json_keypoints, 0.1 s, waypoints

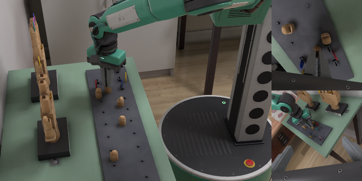R 457 8 261, 31 77 -55, 75 -56 -36, 110. L 513 319 39, 1 0 -100, 85 -52 1, 6. Base. Camera 515 1314 787, -7 -78 -62, -100 9 0
{"right": {"points": [419.3, -84.9, 327.5, 408.2, 44.1, 284.6, 505.4, -28.4, 237.9]}, "left": {"points": [512.3, 319.2, 159.2, 524.1, 312.3, 39.3, 502.0, 325.8, 39.1]}, "base": [0.0, 0.0, 0.000]}

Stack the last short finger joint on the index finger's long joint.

{"right": {"points": [419.1, -84.5, 327.9, 408.0, 44.4, 284.7, 505.1, -28.3, 238.0]}, "left": {"points": [513.5, 318.6, 159.9, 521.7, 313.4, 39.9, 504.6, 323.8, 39.9]}, "base": [0.0, 0.6, 0.000]}
